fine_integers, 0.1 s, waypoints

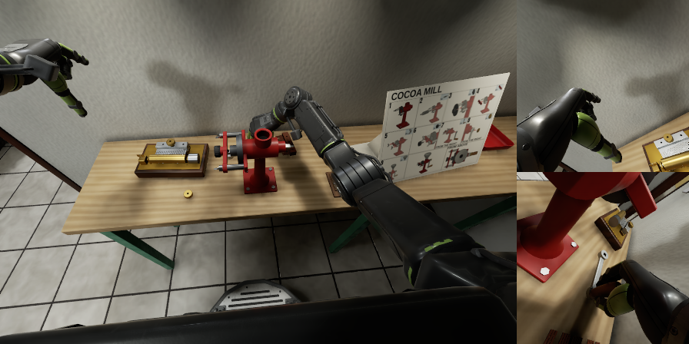R 624 -60 35, 22 1 -98, -4 100 0, 11, tips 15 34 124, 24 63 125, 6 58 125, -10 43 56, -22 42 51. L 533 334 342, 46 1 -89, -89 -1 -46, 72, tips 15 13 123, 15 -106 124, 6 -43 74, -10 -40 66, -22 -39 59. Base. Head -5 54. Camera 97 -5 585, 58 -5 -81, -9 -100 0
62372,-5991,3538,-542,29239,78,1146,1542,3390,12377,2384,6311,12521,582,5762,12464,-997,4255,5600,-2171,4160,5065,53263,33426,34226,-19618,19438,-4737,7220,1501,1258,12288,1511,-10578,12364,635,-4346,7413,-983,-4013,6605,-2155,-3942,5947,0,0,0,-887,9421

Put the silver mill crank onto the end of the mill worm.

62383,-5977,3586,-586,29232,85,1841,1534,2900,12384,2415,6762,12531,584,6204,12477,-997,4155,5600,-2110,4074,5116,53266,33458,34217,-19673,19471,-4752,7295,1506,1258,12291,1513,-10655,12345,633,-4353,7334,-984,-4013,6608,-2137,-3943,5956,-3,-74,-1,-901,9416
